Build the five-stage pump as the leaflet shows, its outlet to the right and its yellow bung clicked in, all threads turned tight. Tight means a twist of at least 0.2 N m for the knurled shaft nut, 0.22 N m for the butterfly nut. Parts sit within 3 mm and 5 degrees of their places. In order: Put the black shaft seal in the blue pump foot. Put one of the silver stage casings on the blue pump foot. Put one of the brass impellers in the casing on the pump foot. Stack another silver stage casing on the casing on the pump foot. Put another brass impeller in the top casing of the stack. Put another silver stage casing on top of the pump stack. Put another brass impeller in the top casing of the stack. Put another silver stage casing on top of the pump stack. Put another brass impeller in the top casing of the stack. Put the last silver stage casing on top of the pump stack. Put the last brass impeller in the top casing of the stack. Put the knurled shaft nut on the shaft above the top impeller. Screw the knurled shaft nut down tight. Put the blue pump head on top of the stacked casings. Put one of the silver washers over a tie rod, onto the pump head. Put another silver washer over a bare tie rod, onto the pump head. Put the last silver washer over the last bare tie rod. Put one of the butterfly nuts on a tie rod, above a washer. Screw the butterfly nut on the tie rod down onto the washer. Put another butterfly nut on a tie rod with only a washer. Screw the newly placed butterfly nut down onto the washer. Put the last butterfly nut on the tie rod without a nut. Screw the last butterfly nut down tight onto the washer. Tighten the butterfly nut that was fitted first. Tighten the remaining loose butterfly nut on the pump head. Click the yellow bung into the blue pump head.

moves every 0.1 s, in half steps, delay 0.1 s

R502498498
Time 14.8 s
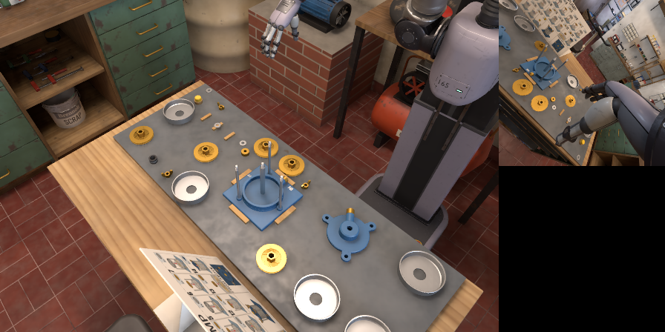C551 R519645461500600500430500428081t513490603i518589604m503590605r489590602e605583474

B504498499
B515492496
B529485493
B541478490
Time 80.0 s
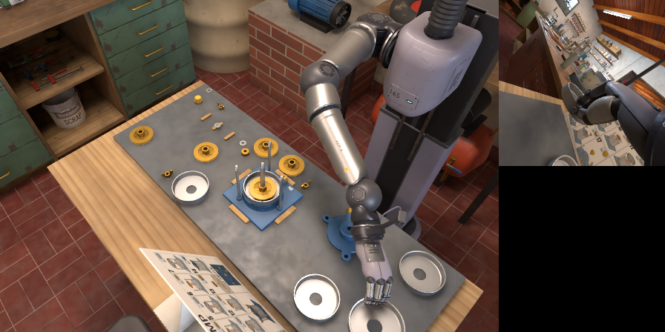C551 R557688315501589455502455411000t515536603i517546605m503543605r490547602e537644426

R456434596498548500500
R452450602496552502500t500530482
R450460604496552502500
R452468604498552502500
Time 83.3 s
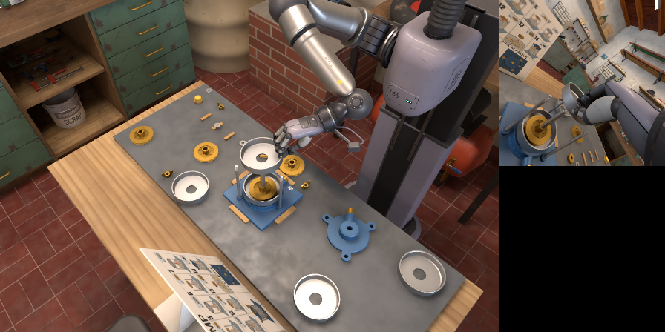C551 R516676396456589492412455484000t514536603i517546605m504543605r489546602e521619465

hold
R508514498502500504500e508494482
R512532494506500506500e516490466
R510556494e514502454
R508574496t496529483e506522454
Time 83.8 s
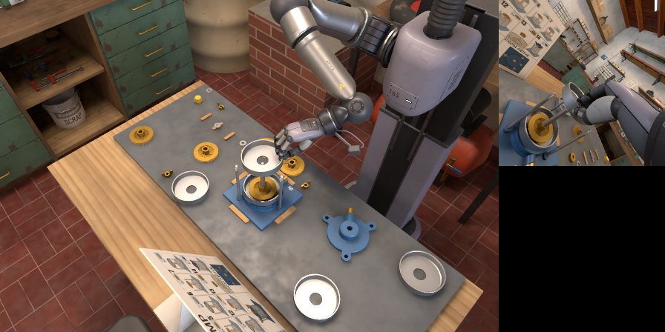C551 R517679396455589493413454483000t514536603i517546605m504543605r489546602e522619463

R504590498
R502596500
R502588500500500502500
R504574500
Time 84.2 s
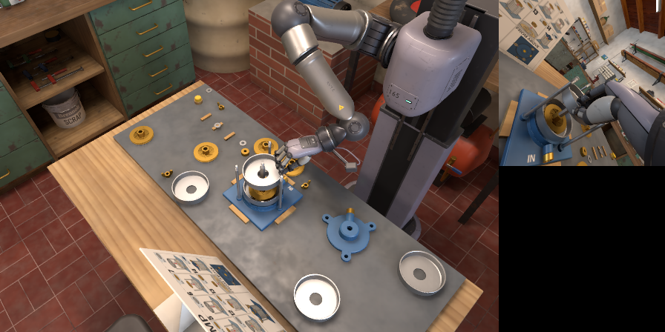C551 R517693396454589494413454482000t514536603i517546605m504543605r489547602e522623456

R504556500
R504540500
R504526502
R504514500
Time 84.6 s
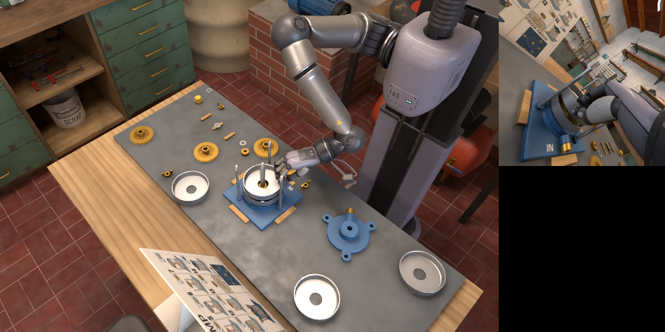C551 R517703396454588494413453482000t514536603i517546605m504543605r489547602e522629451

R502506500500500504500
R500504500
R500504500498500508500
R502506500498500510500
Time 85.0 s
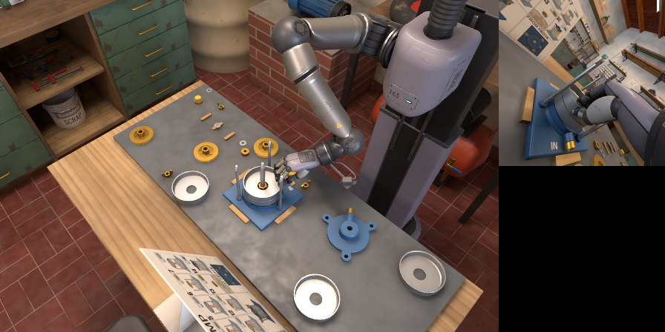C551 R517704395453588494414452483000t514536603i517546605m504543605r489547602e522631449

R504506500498500510500e512498478
R506502500
Rt496528483i498477487m500489494e512488486
hold
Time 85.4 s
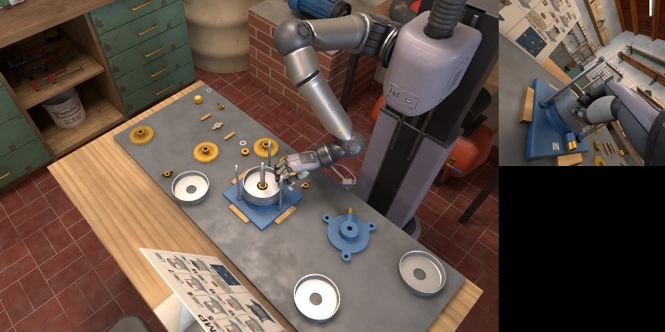C551 R517705396449586493416449483000t514536603i517546605m504543605r489547602e523631447

hold
hold
hold
R502494500
R502488500
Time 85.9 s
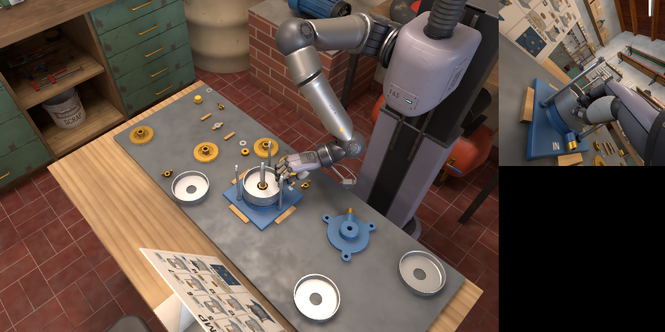C551 R517705396449586493416448483000t513536603i518546605m503543605r489547602e524630446

R502482500
R502478500
hold
R504488500
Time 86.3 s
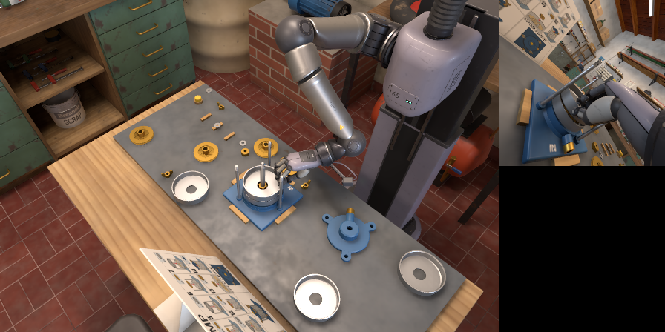C551 R517703396449586493416449483000t513536603i518546605m503543605r489547602e524628447

hold
hold
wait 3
R502498504500500498500
R502502506498500492500
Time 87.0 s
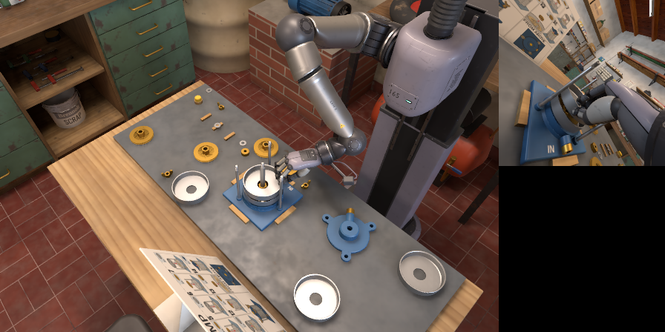C551 R517702396449586493416449483000t513536603i518546605m503543605r489547602e524628447

R502504506
R502504504
R500502502t495528484m501489493r501495498
R500502500500500504500
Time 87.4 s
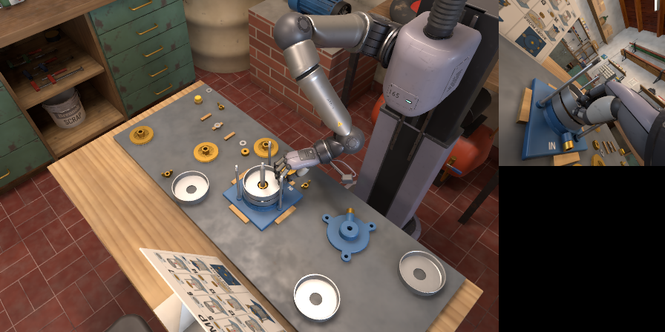C551 R517704396453588493414452483000t513536603i518546605m503543605r489547602e523628449

R500504500498500508500
R504508500498500512500
hold
R506504500
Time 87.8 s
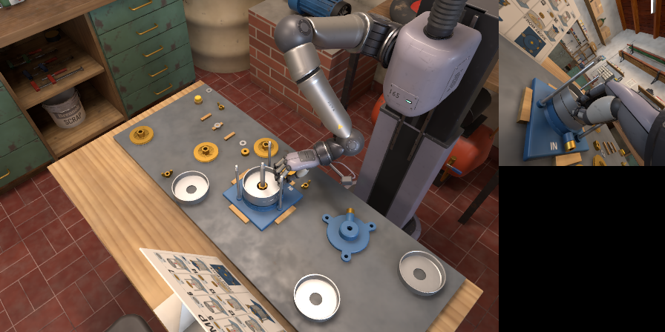C551 R516705396450586492415449484000t513535603i518545605m504543605r490548602e524629448

hold
hold
hold
Rt497515493i499488495m500494497r500497499
Rt500499500i500499500m500499500r500499500
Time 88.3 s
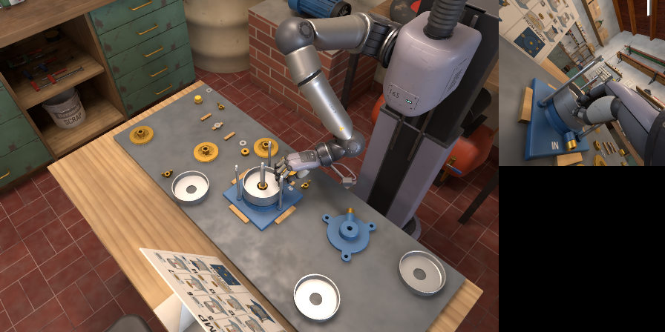C551 R517705396448585492416448484000t513536603i518546605m504543605r490548602e524629447

Rt500498500i500501500m500501500r500501500
Rt499497500i500502499m500502499r500503500
Rt499497500i500503499m500504499r500504499
R502500500500500500500t499493500i500506499m500508499r500506499
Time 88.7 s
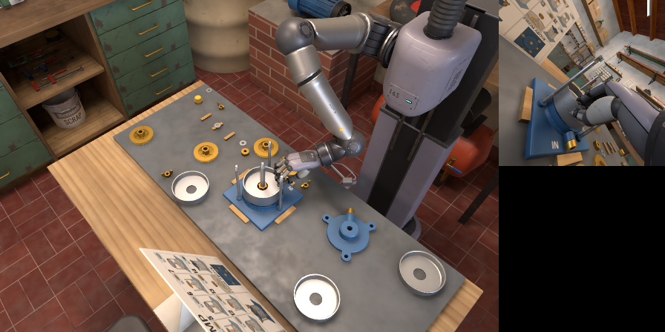C551 R517705396448585492416448484001t513533604i518548606m504545606r489550603e524630446

Rt499492501i499507500m500508500
Rt500494501i499504501m499505501r500502500
Ri500501501
Ri500499500m499500500
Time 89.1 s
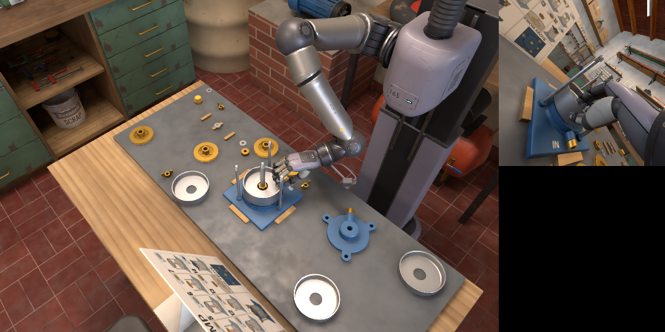C551 R517705396448585492416448484016t512526604i518555605m504553605r489555602e524630446

hold
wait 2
R502478500
R502458500
R502428500
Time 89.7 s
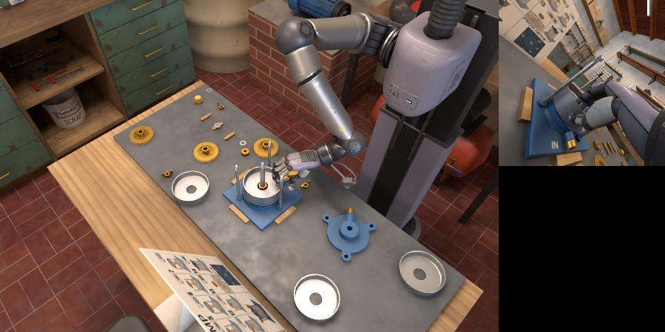C551 R517704396448585492416448484016t513525605i518554605m503553605r489555602e524629447

R502414500
R502414500e502450542
R502428500
R502452500
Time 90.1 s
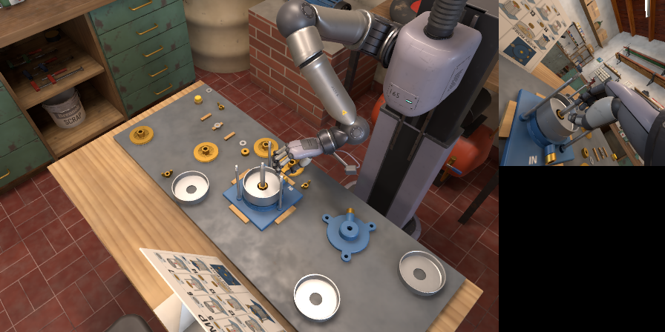C551 R517690396448585492416448484016t513525605i518554605m503553605r489555602e525620453

hold
hold
hold
hold
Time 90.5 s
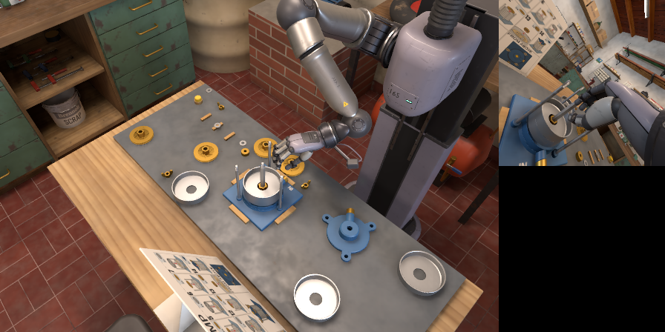C551 R517687396448585492416448484016t513525605i518554605m503553605r489555602e525619455

hold
Rt500497501i500505502m500497498r500499500
Rt500486502i499517503m501488488r501490494
Rt500474500i497528500m501485474r502479478
Rt500470498i495528497m501487465r502481465
Rt500477497i496519496m501495473r501491465
Rm501498486r500500478
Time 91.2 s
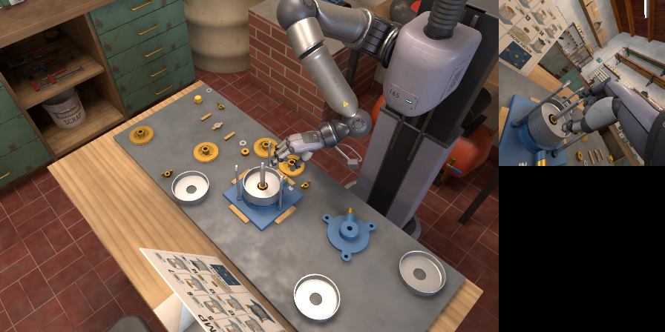C551 R517687396448585492416448484044t513502606i515580607m504537579r491535580e525619455

Rm501499495r500500491
Rm500500496r500500495
R502494500t500503501i500496501m500501497
R500476502498500496500t500511501i500488501
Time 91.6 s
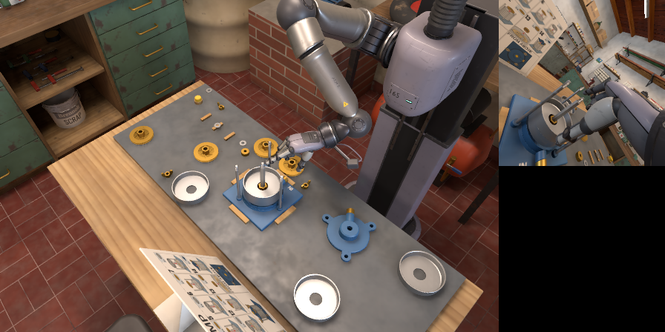C551 R517687396448585492416448484060t512490603i513588604m505536564r491534558e525619455

R496450504496500492500i500488501
R482422518492502486500t500512500i500490499
R464406532490502480500t500510500i500491500e486468618
R442408552488502478500t500512500i500489500e480484648
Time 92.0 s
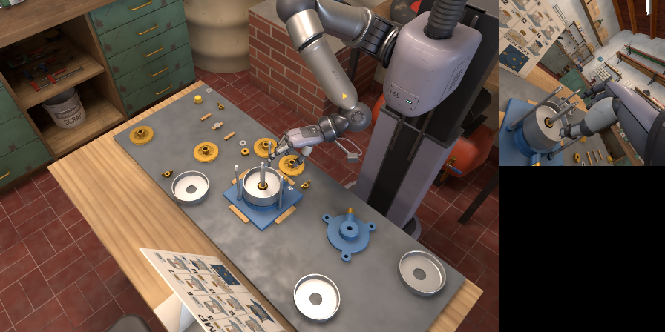C551 R515680398452587490414451485040t513503605i513574605m505537562r491534556e524614465

R424424568488502476500t500512500i500489500e480508664
R410452580488502476500t500503500i500497500e482532666
R404478586486502476500t501515498i501485497m500500498r500500498
R404510586486502478500t500502500i500498500m500500501r500500499
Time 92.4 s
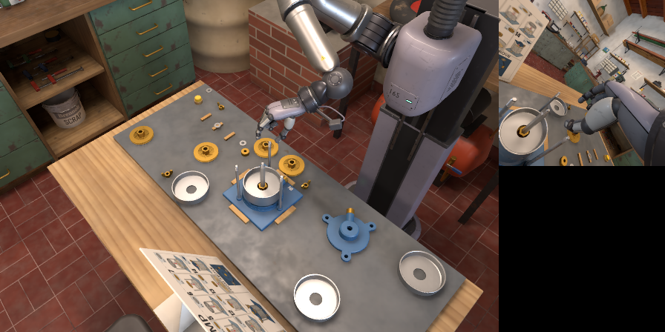C551 R503669408464592485408463489024t513513605i513564605m505537562r491534556e521617491

R406536584486502478500t500503500m500500501
R412560580486502478500m500500501r500500501
R416574574486504478500t500499500
R420584572486504478500
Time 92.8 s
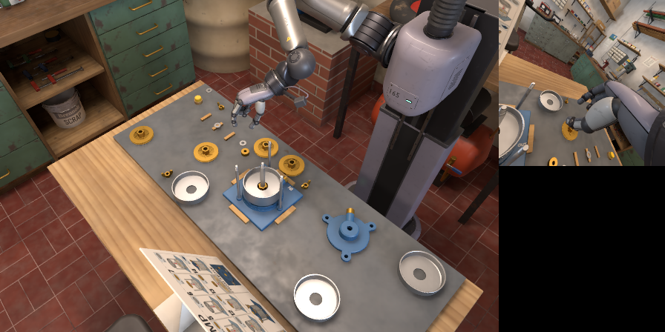C551 R490673420475594478404472492018t513518604i513561605m505537563r491534555e521626506

R424590568486504480500
R426596566486502480500
R430600564486502480500
R432600562486502482500
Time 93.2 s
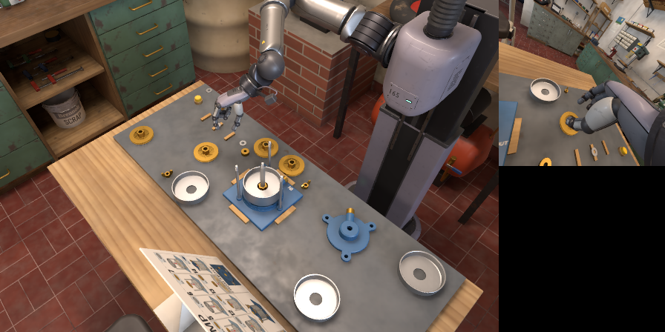C551 R477689432487595471401485496019t513517604i513561605m505537562r491534556e524642520

R436598558488502482500
R446586548490502486500
R458568538492502488500
R476542524
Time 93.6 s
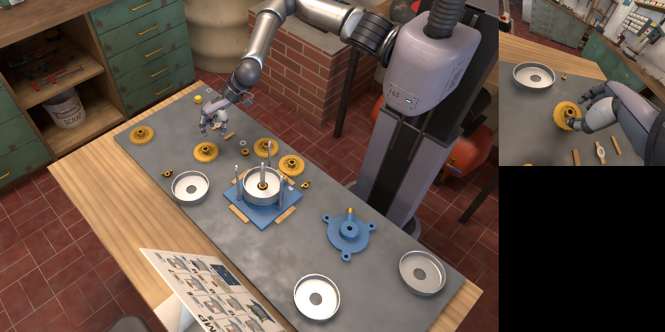C551 R468702440495594465400494497019t513517604i513561605m505537562r491534556e525647523

R488522512
hold
hold
hold
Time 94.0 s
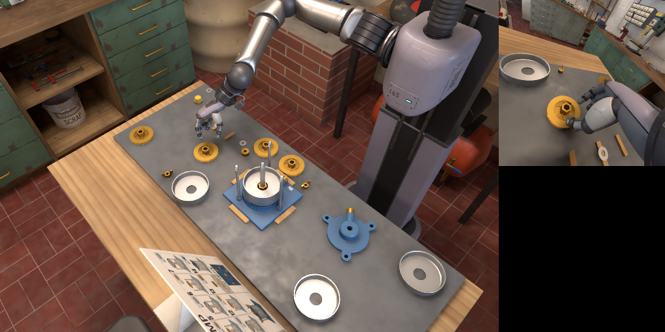C551 R465708443498593463400497498019t513517604i513561605m505537562r491534556e525648523

hold
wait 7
R494510488
R486524480498498500500
R482534474
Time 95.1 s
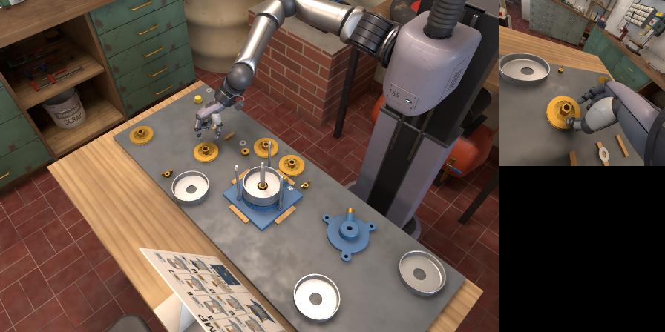C551 R464709442498593463400497498019t513517604i513561605m505537562r491534556e525648522

R484538476
R490536482500498500500
R494532488
hold
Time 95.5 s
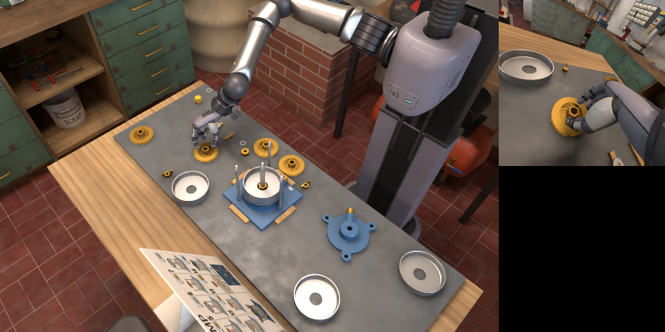C551 R461714439498593462400497497019t513517604i513561605m505537562r491534556e521644516

R500510496
hold
hold
hold
Rt500505500i500495500
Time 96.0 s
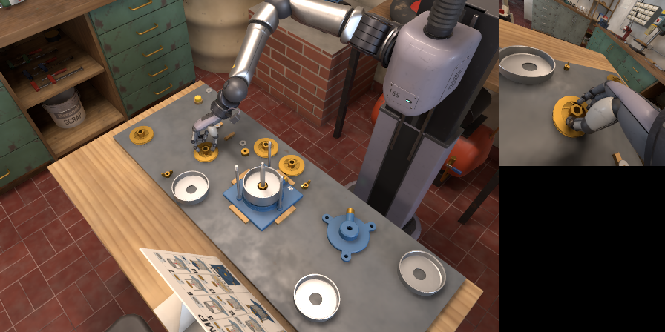C551 R461716438498593462400497497019t513517604i513561605m505537562r491534556e520644514

hold
Ri500495500
Rt500504500i500494500
Rt500504500i500495500
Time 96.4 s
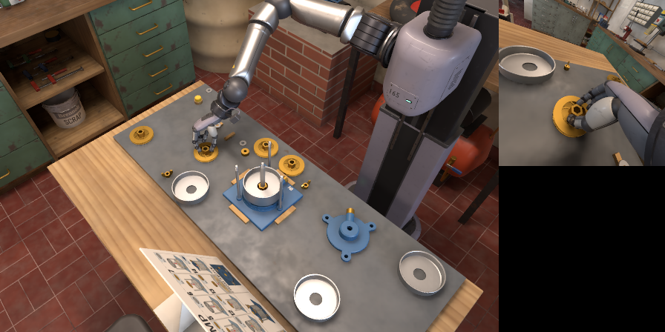C551 R461717438498593462400497497012t513521604i513556606m505536562r491534556e520644514

Rt500504500i500494500
Rt499500500i500498500
Rt500504499i501494498r500500499
Rt500508498i501490497m500500498r500500497
Rt501512497i502488496m500500497
hold
Rt501512497i502488496m500500497r500500498
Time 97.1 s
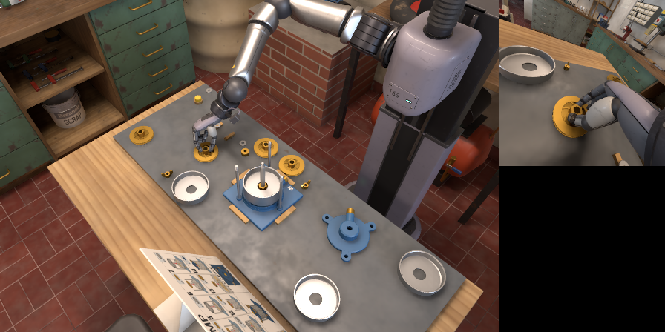C551 R461717438498593462400497497008t513524604i513552605m505537560r491534553e520644514

Rr500500498
Rm500500497r500500498
hold
Rm500500497r500501498
hold
R502490498500498500500t501510497i502489496m500500498r500501498
R504472498500494500500t500509498i501490497m500500498r500501498
R510448490500484500500
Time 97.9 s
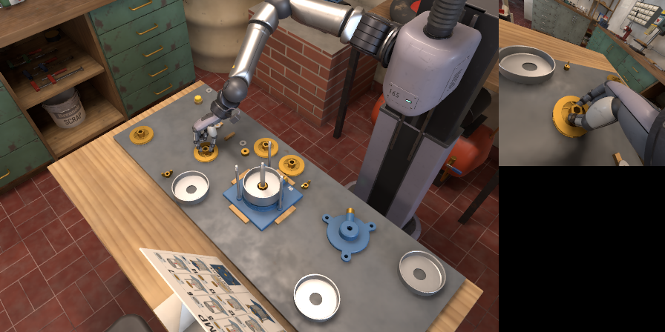C551 R461716438499593462400497496008t513524604i513551605m506537555r491535549e520644514

R522424480500472500500t500509498i501492498m500501498
R534408468500460500500t501508498m500501499
R542400458500454500500e514496522
R544398454500450500500e510492514
